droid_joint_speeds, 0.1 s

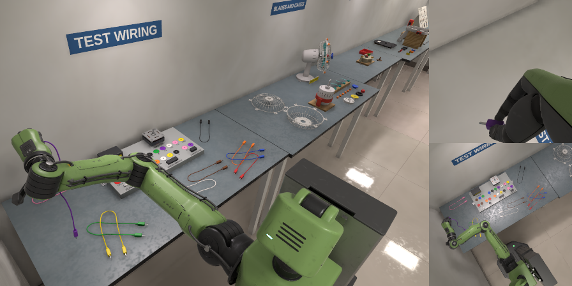R joints 27 93 99 -112 38, 294 -705 408, -42 -69 -60, 19 -71 68, 1, tips 16 35 124, 16 56 125, 6 46 63, -10 43 56. Torso joints 499. Base. Camera 437 80 957, -61 -51 -61, -69 72 9

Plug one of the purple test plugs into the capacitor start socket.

[-0.02, 0.00, 0.04, -0.02, -0.02, 0.99, -0.003, -0.043, 0.019, -0.005, 0.038, 0.025, 0.000, 0.000, 0.000, 0.000, 0.000, 0.000, 0.000, 0.000, 0.000, 0.00]
